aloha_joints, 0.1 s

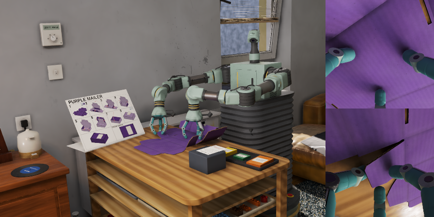R joints 83 32 -87 70 -113 75 150, 666 -167 769, 28 29 -91, 63 66 41, 30, tips 0 -23 147, 20 12 147, -20 11 147. L joints 81 11 -82 75 -138 114 115, 552 17 763, 0 -1 -100, 2 100 -1, 78, tips 0 45 147, 42 -23 147, -43 -24 147. Torso joints 211. Base. Camera 1780 1462 1312, -56 -80 -20, -81 58 -6
[1.409, 0.188, -1.428, 1.312, -2.403, 1.988, 1.999, 0.55, 0.000, 0.045, 0.147, 0.042, -0.023, 0.147, -0.043, -0.024, 0.147, 1.448, 0.558, -1.521, 1.229, -1.966, 1.305, 2.621, 0.21, 0.000, -0.023, 0.147, 0.020, 0.012, 0.147, -0.020, 0.011, 0.147, 0.211, 0.000, 0.000, 0.000]

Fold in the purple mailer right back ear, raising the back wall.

[1.379, 0.184, -1.443, 1.303, -2.419, 1.966, 2.004, 0.44, 0.000, 0.044, 0.147, 0.039, -0.025, 0.148, -0.035, -0.023, 0.147, 1.417, 0.620, -1.453, 1.311, -1.950, 1.226, 2.657, 0.22, 0.000, -0.024, 0.147, 0.021, 0.011, 0.147, -0.020, 0.012, 0.147, 0.210, 0.000, 0.000, 0.000]
